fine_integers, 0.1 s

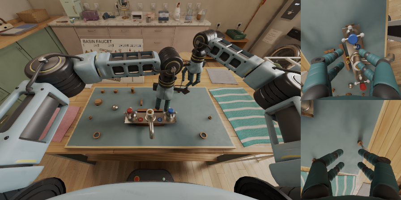R 577 -224 146, -1 1 -100, 98 20 0, 34, tips 19 -25 131, 19 25 131, -19 25 131, -19 -25 131. L 413 -62 147, 0 0 -100, -97 24 0, 34, tips 19 25 131, 19 -25 131, -19 -24 131, -19 25 131. Base. Head 0 51. Camera 131 -2 533, 63 0 -78, 0 -100 0
57721,-22361,14639,-19764,-24314,-29,3378,1852,-2508,13129,1857,2490,13125,-1857,2497,13097,-1857,-2501,13110,41297,-6173,14658,19401,-24675,1,3363,1886,2511,13080,1857,-2472,13105,-1857,-2439,13102,-1857,2475,13095,0,0,0,-43,8917

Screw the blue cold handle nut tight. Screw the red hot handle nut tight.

56195,-21305,14647,-19156,-24776,-24,3380,1852,-2452,13137,1857,2468,13139,-1857,2449,13100,-1857,-2536,13101,41417,-4077,14740,25882,-17769,-11,3426,1886,2556,13076,1857,-2539,13101,-1857,-2504,13096,-1857,2538,13089,-3,9,1,-46,8916
